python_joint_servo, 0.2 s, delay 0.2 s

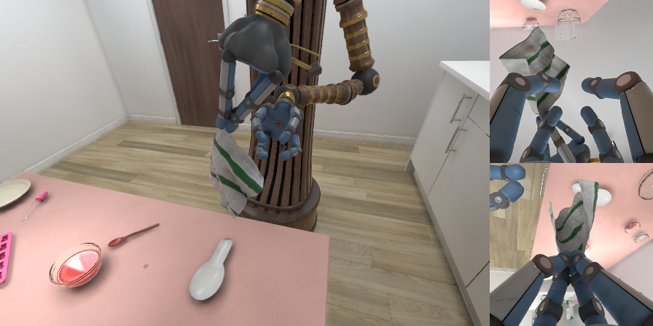R joints -18 94 -107 52 79 -93 86, 770 201 1126, 30 -36 -88, 90 -20 39, 0, tips 0 -10 182, 10 0 184, -2 9 183, -12 -1 184. L joints -64 -26 37 122 -58 -49 23, 657 251 1015, 97 22 -10, -23 71 -66, 49, tips 0 35 179, 35 0 179, 0 -34 179, -35 0 178. Torso joints 451. Camera 1124 434 1309, -72 -41 -56, -46 89 -7
right.servo_j([-0.314, 1.637, -1.861, 0.913, 1.374, -1.622, 1.500])
right.gripper.move(0.000)
right.move_thumb(0.000, -0.010, 0.182)
right.move_index(0.010, 0.000, 0.184)
right.move_middle(-0.002, 0.009, 0.183)
right.move_ring(-0.012, -0.001, 0.184)
left.servo_j([-1.117, -0.460, 0.637, 2.133, -1.004, -0.848, 0.402])
left.gripper.move(0.049)
left.move_thumb(0.000, 0.035, 0.179)
left.move_index(0.035, 0.000, 0.179)
left.move_middle(0.000, -0.034, 0.179)
left.move_ring(-0.035, 0.000, 0.178)
torso.move(0.451)

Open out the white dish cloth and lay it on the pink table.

right.servo_j([-0.314, 1.637, -1.861, 0.913, 1.374, -1.623, 1.501])
right.move_thumb(0.000, 0.009, 0.171)
right.move_index(-0.019, 0.000, 0.169)
right.move_middle(0.000, -0.018, 0.168)
right.move_ring(0.019, 0.000, 0.168)
left.servo_j([-1.148, -0.342, 0.712, 1.888, -1.433, -0.736, 0.530])
left.move_ring(-0.034, 0.000, 0.178)
